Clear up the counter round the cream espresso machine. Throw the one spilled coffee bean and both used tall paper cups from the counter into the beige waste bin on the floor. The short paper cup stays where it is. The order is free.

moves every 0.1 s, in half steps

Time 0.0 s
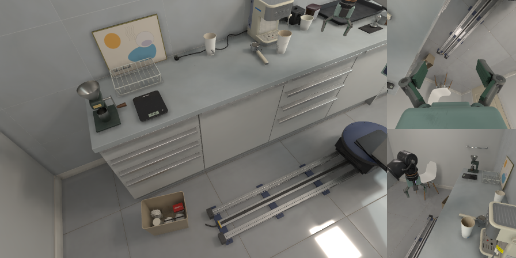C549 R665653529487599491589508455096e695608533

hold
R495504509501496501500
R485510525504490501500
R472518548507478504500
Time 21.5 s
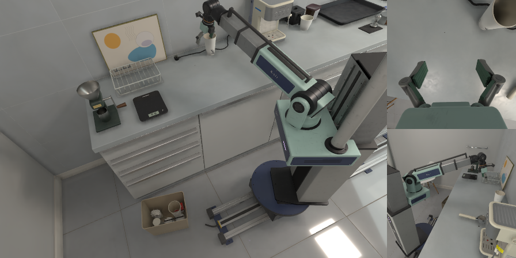C549 R498672575479594526578500562096e527626543

R586504637501522501500
R566510643501520501500
R535514639503516500500
R507516627503512500500
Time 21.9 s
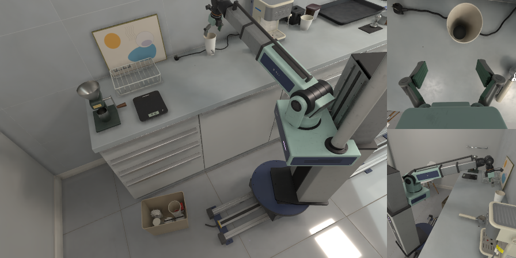C549 R513673601482594529586500551096e535627563

R488514598
R483512571
R486508539
R492502517
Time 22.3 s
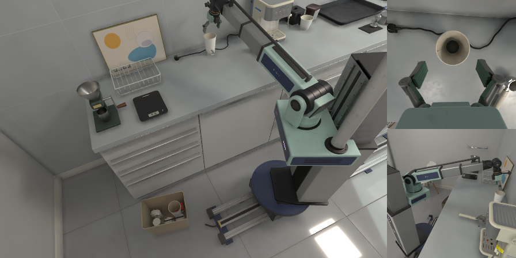C549 R511675614483594530587500548096e532629576

hold
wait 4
R499500499
hold
hold
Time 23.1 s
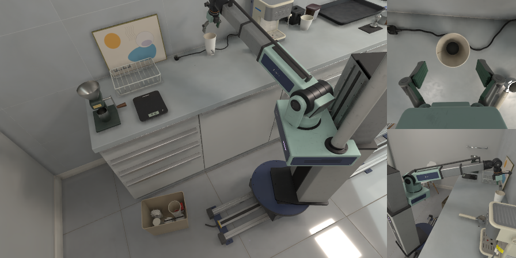C549 R510675615483594531587500549096e531629577

R497516506
R496536513
R492560523
R491576527
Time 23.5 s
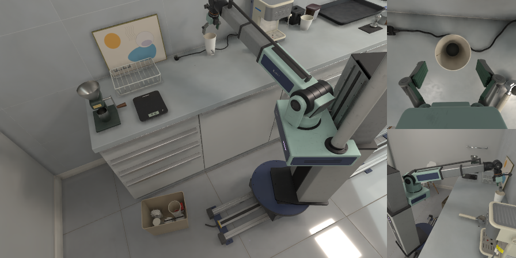C549 R510679616483594531587500548095e531633578

R490574529
R490568523
R491554519
R492546514
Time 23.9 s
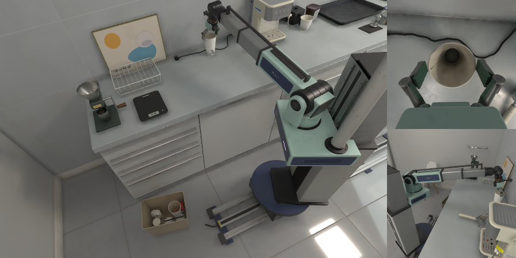C549 R508692621483594530587500549096e529643582

R495530512
R497516506
hold
R500500500500500500470
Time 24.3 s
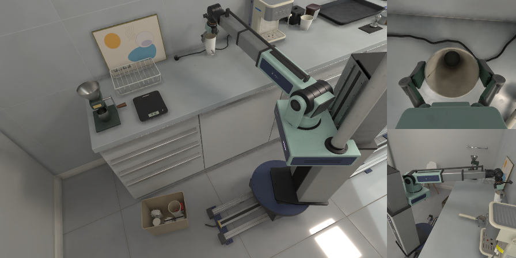C549 R507696622483594531587500548096e529646583

hold
R500500500
hold
R500500500
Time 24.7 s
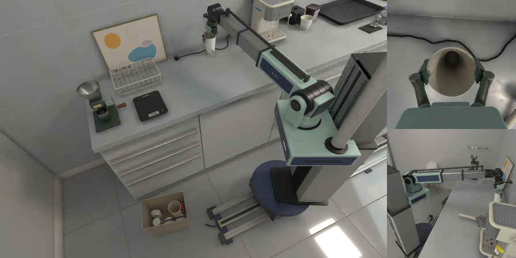C549 R507695622483594531587500549074e529646583

R500492500
R500478500
R500454500
R499436499
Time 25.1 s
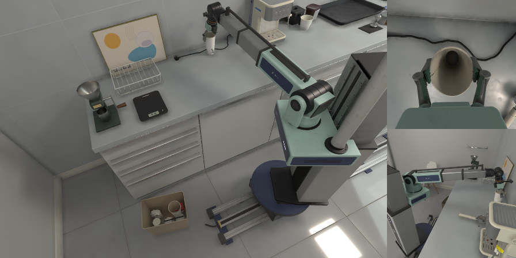C549 R507692622483594530587500549068e529643583

R500426500
R500428500
R500438500
R500454500
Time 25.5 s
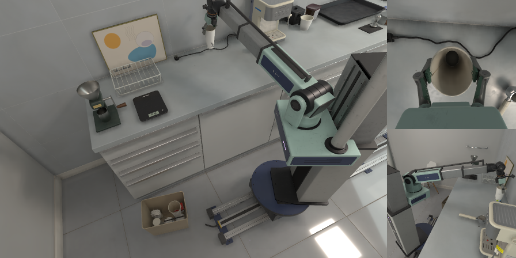C549 R507680622483594531587500548068e528633583

R500474500
hold
R500496500
hold
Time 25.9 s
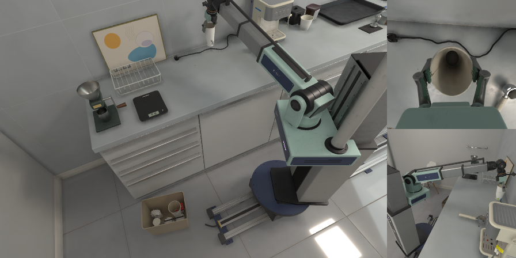C549 R507677622483594531587500548068e528630584

hold
R495500482500498500500
R491500459500496500500
R485500426500494500500
R479500399499490499500
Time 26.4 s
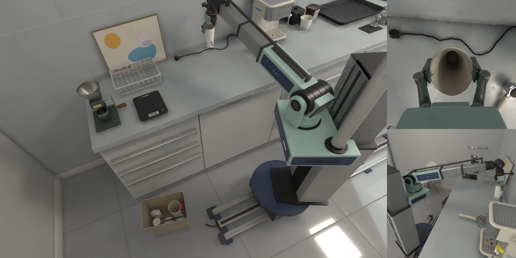C549 R506677617483594530587500550068e528630578

R473502374499488499500
R468502355499484499500
R466502346499484499500
R467500341496482499500
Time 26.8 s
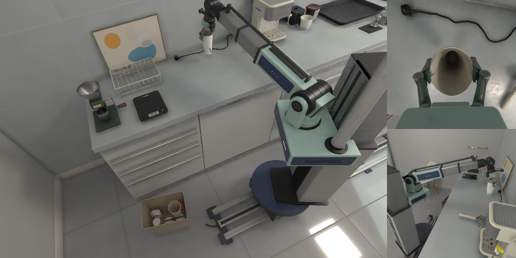C549 R501677594481594528582499557068e525630558

R466500340496482499500
R466502340496480499500
R466502340499480499500
R467502341499478499500
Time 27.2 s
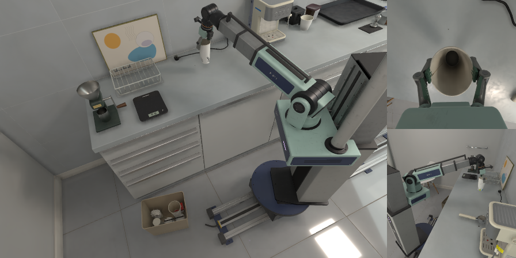C549 R496677571480595525577500564068e523631535

R466500343499478499500
R466500343497476497500
R465502341497476497500
R466502340496474499500
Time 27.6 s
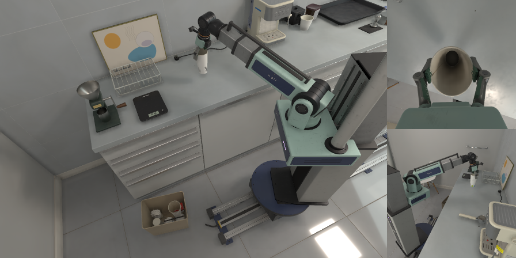C549 R490677541478595521566499575068e520631513

R466500340497472500500
R466500340497472500500
R465502341499470499500
R465504341499470499500
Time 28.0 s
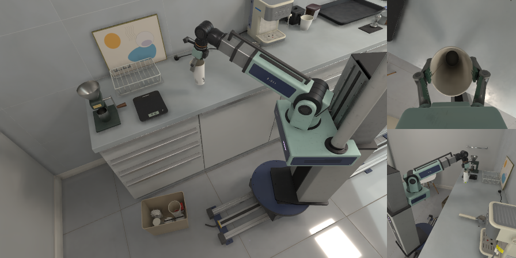C549 R485677517475595517555499583068e518632492

R463506343499470499500
R462510341497468500500
R458518343497468500500
R453526347497468500500
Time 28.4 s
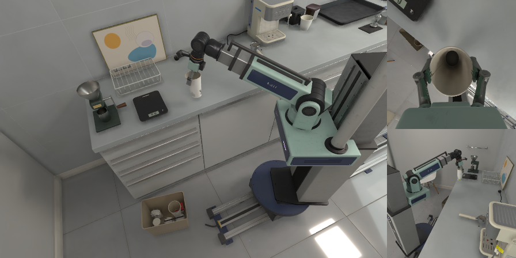C549 R478679487473596512538499593068e515634472

R448534350500468500500
R445542353499468501500
R441554358499470501500
R437564365499470501500
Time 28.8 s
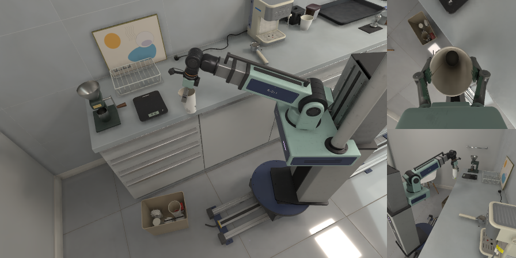C549 R469686462471596507520499598068e509639454

R432574374499474501500
R428582381499474501500
R425592389499478501500
R424600397499480501500
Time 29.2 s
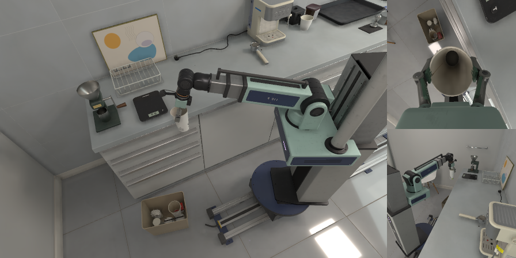C549 R458699442470595503506499600068e499650439

R420608407499482501500
R419614417497484503500
R418620427497486503500
R418624435499490504500
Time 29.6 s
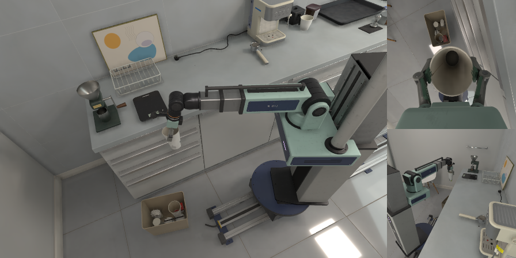C549 R445717427469595499496499600068e488665428

R417628442500492503500
R416632449500492503500
R416634455
R418636459499494501500
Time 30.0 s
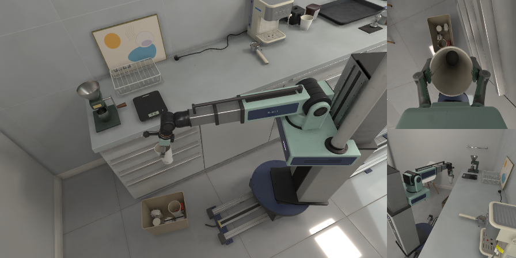C549 R431739417468595498491499600068e474683421

R419634460499494501500
R421634459500494503500
R421634459500496503500
R422638460500496503500
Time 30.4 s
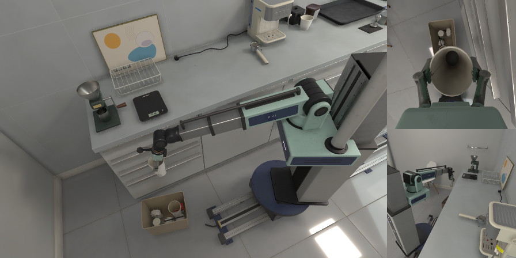C549 R418762410467594497488499599068e461703415

R426640462499496501500
R432642464499496501500
R436644465499496501500
R441646470500496503500
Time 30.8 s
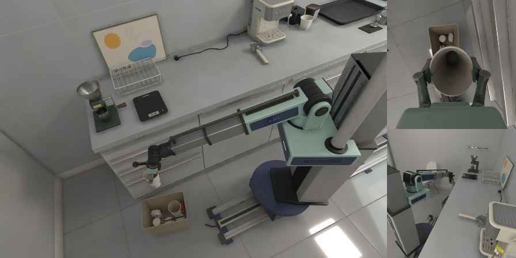C549 R406786404467594496486500599068e449725410

R444648472
R450650475
R455652478499498501500
R460654479
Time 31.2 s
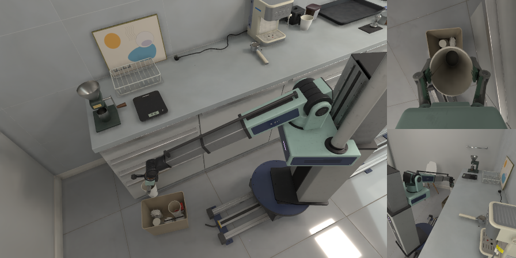C549 R397811400466594495485499599068e439748406

R465656481499498501500
R470658483
R475660485
R480658489500498500500
